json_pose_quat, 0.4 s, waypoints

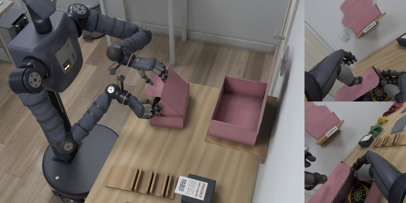R 550 -25 138, 85 46 -25, 47 -88 0, 0, tips 15 40 124, 20 54 126, 4 53 125, -12 51 120, -28 56 109. L 534 28 242, 53 1 -85, -85 -2 -53, 54, tips 15 -12 124, 21 -81 125, 4 -81 125, -12 -82 122, -27 -83 109. Base. Camera 931 -977 1313, -26 62 -74, 94 33 -6
{"right": {"position": [0.550, -0.025, 0.138], "rotation": [0.150, -0.767, -0.193, -0.593], "gripper": 0.000, "thumb": [0.015, 0.040, 0.124], "index": [0.020, 0.054, 0.126], "middle": [0.004, 0.053, 0.125], "ring": [-0.012, 0.051, 0.120], "little": [-0.028, 0.056, 0.109]}, "left": {"position": [0.534, 0.028, 0.242], "rotation": [0.198, -0.686, 0.673, -0.194], "gripper": 0.054, "thumb": [0.015, -0.012, 0.124], "index": [0.021, -0.081, 0.125], "middle": [0.004, -0.081, 0.125], "ring": [-0.012, -0.082, 0.122], "little": [-0.027, -0.083, 0.109]}, "base": [0.000, 0.000, 0.000]}

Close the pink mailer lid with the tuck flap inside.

{"right": {"position": [0.549, -0.027, 0.137], "rotation": [0.148, -0.770, -0.195, -0.589], "thumb": [0.015, 0.038, 0.124], "index": [0.020, 0.055, 0.126], "middle": [0.004, 0.055, 0.125], "ring": [-0.012, 0.052, 0.120], "little": [-0.028, 0.058, 0.109]}, "left": {"position": [0.528, 0.032, 0.221], "rotation": [0.208, -0.722, 0.634, -0.182], "index": [0.021, -0.082, 0.125], "middle": [0.004, -0.082, 0.125], "little": [-0.027, -0.084, 0.109]}, "base": [0.000, 0.000, -0.001]}
